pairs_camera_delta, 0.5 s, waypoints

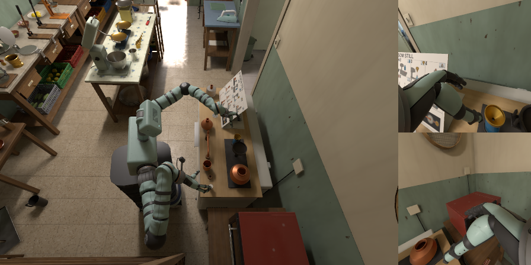R 22 235 899, 65 -1 76, 55 70 -46, 81, tips 13 -10 103, 18 89 104, 3 90 105. L 259 -68 1281, 37 80 46, -71 57 -41, 65, tips 13 0 104, 18 -78 105, 3 -78 105. Base. Camera 1245, 4 -55 -84

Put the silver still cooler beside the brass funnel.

R: position x=+0 y=-1 z=+0 rotation rx=-0.1 ry=+0.1 rz=+0.0 | L: position x=-58 y=-176 z=+60 rotation rx=+4.4 ry=-18.5 rz=-19.3 grip=+1 thumb thumb_x=+0 thumb_y=+0 thumb_z=+0 index index_x=+0 index_y=-1 index_z=+0 middle middle_x=+0 middle_y=+0 middle_z=+0 | base forward=+0 left=+0 turn_left=+0.0
